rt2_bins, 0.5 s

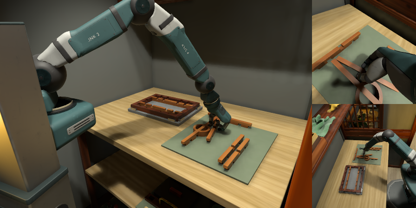R 487 -455 29, 39 31 -87, -9 -93 -37, 12, tips 15 28 124, 15 66 125, 7 43 74. Base. Camera -347 -526 452, 86 37 -36, 38 -92 -3

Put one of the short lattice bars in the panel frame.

0 128 129 123 128 128 128 255 129 140 125 130 116 125 128 128 126 128 128 128
